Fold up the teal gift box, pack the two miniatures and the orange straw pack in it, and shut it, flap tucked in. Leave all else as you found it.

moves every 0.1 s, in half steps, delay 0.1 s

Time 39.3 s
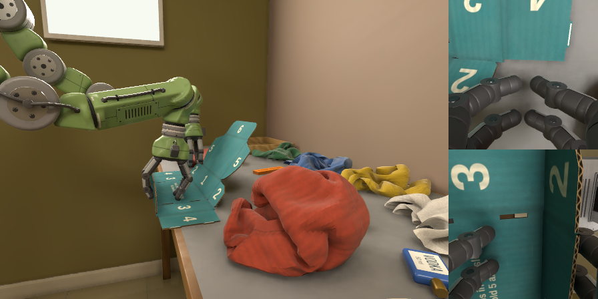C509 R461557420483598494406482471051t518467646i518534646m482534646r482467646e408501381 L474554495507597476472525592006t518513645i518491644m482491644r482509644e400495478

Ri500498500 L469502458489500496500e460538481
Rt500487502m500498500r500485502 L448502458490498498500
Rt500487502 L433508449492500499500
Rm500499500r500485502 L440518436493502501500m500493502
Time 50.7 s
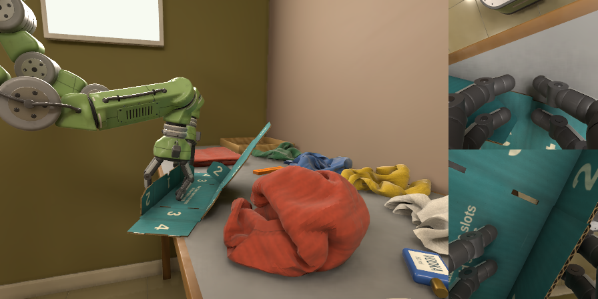C509 R462558420483598495406483472049t519469646i518534647m482531646r482466645e408501381 L466555477490595469509532594015t518516646i518484646m482480648r482516646e399496472

R485530495 L510502481496502501500m500501500
L506502466493500501500
L499504462493500501500m500500501
L499502464493500501500m500499500
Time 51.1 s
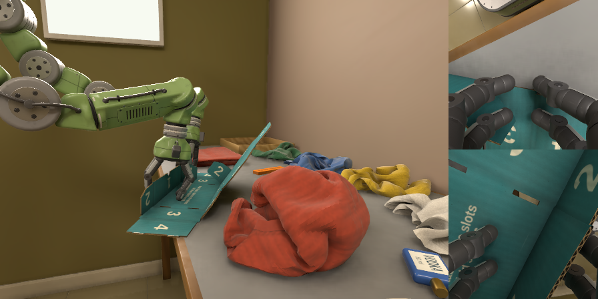C509 R462558420484599495406483472049t519469646i518535647m482531646r482466645e408501381 L468555474488594467512534593015t518516646i518484646m482483647r482516646e402494472

L497502479
L498500491
L499500498498500501500
hold
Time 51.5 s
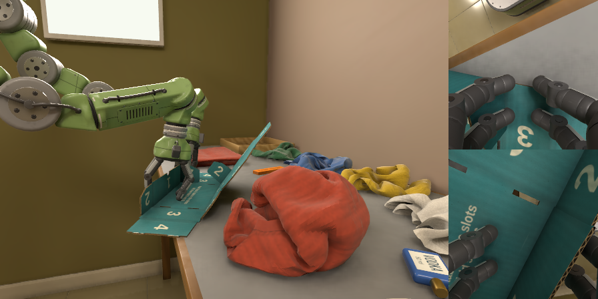C509 R462558420484599495406483472050t519469646i518535647m482531646r482466645e408501381 L468555469488593464512537592015t518516646i518484646m482484646r482516646e401495470

hold
Lm500498501
hold
hold
L497498500
